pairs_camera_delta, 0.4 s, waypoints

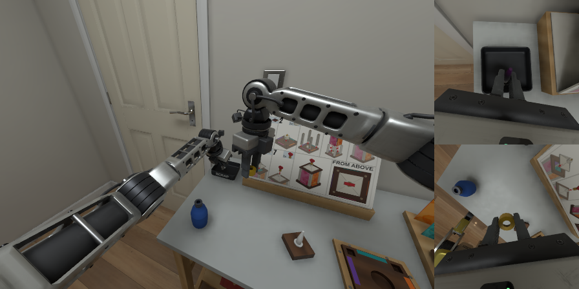R 94 74 414, 0 89 46, 78 -29 56, 30. L 33 93 692, 31 57 76, 80 28 -53, 11. Base. Camera 456, 0 -89 -46

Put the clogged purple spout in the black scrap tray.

R: position x=+0 y=+0 z=+0 grip=-30 | L: position x=+1 y=+21 z=+10 rotation rx=+0.1 ry=+0.1 rz=+0.0 grip=-11 | base forward=+0 left=+0 turn_left=+0.0
